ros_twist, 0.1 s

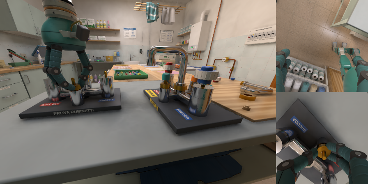R 499 -26 939, -1 3 -100, -52 85 3, 15, tips 0 -15 144, 12 16 146, -12 17 145. L 301 380 1116, 0 0 -100, 0 -100 0, 126, tips 0 75 145, 12 -74 147, -12 -74 147. Base. Head -30 20. Camera 184 -47 1010, 81 -47 -34, -50 -87 0

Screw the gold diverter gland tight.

right_twist: {linear: {x: -0.004, y: 0.001, z: -0.001}, angular: {x: 0.04, y: 0.02, z: -1.99}}
right_gripper: {position: 0.000}
right_thumb: {thumb_x: 0.000, thumb_y: 0.000, thumb_z: 0.000}
right_index: {index_x: 0.000, index_y: 0.000, index_z: 0.000}
right_middle: {middle_x: 0.000, middle_y: 0.000, middle_z: 0.000}
left_twist: {linear: {x: 0.000, y: 0.000, z: 0.000}, angular: {x: 0.00, y: 0.00, z: 0.00}}
left_gripper: {position: 0.126}
left_thumb: {thumb_x: 0.000, thumb_y: 0.000, thumb_z: 0.000}
left_index: {index_x: 0.000, index_y: 0.000, index_z: 0.000}
left_middle: {middle_x: 0.000, middle_y: 0.000, middle_z: 0.000}
cmd_vel: {linear: {x: 0.000, y: 0.000}, angular: {z: 0.00}}
head: {pan: 0.00, tilt: 0.00}
